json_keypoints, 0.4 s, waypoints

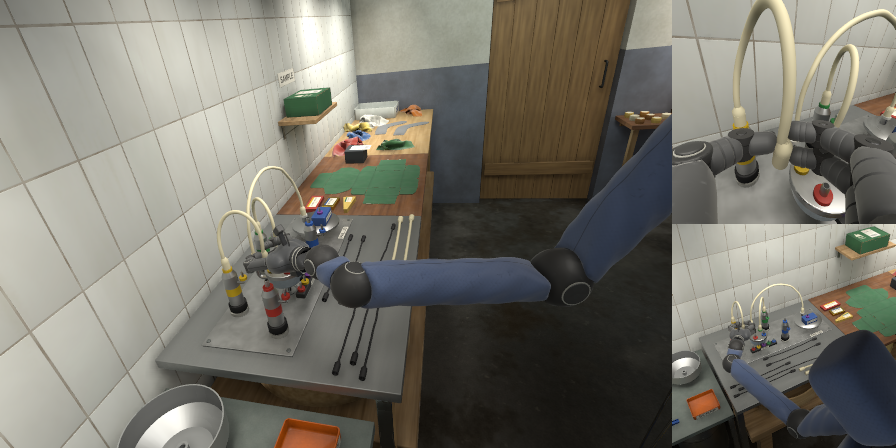R 1017 -579 195, 57 -78 -26, -80 -60 0, 8, tips 0 -18 158, 15 10 157, -15 15 160. Base. Camera 883 288 701, -8 -88 -47, -98 15 -12
{"arm": {"points": [948.3, -485.5, 226.4, 1028.5, -570.2, 194.9, 1006.0, -586.9, 194.9], "thumb": [0.0, -17.9, 157.9], "index": [15.2, 9.8, 157.2], "middle": [-15.2, 15.3, 159.6]}, "base": [0.0, 0.0, 0.000]}

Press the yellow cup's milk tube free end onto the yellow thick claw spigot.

{"arm": {"points": [950.2, -534.3, 206.4, 1018.1, -626.5, 169.3, 1001.3, -637.3, 170.8], "thumb": [0.0, -4.9, 150.7], "index": [15.2, 2.7, 153.8], "middle": [-15.2, 2.5, 154.0]}}
